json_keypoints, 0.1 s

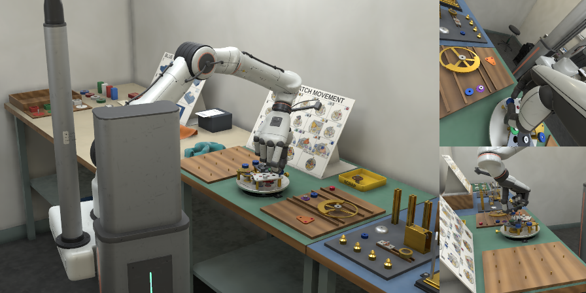R 156 -554 82, -1 0 -100, -70 71 1, 4, tips 25 47 155, 26 83 157, 9 62 94, -14 60 84, -31 58 76. Base. Camera -1591 372 872, 87 -36 -34, -38 -92 0
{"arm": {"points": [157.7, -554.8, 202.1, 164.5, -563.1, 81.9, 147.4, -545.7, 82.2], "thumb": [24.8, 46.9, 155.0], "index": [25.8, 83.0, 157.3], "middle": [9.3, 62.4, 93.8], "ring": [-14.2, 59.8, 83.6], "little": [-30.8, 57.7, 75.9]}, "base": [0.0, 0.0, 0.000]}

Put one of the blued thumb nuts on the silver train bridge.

{"arm": {"points": [157.3, -554.4, 199.3, 162.6, -561.2, 79.2, 148.5, -547.0, 79.4], "thumb": [25.3, 50.9, 153.2], "index": [26.5, 78.9, 155.2], "middle": [9.3, 62.4, 94.0], "little": [-30.2, 57.8, 76.1]}, "base": [0.1, 0.0, 0.000]}
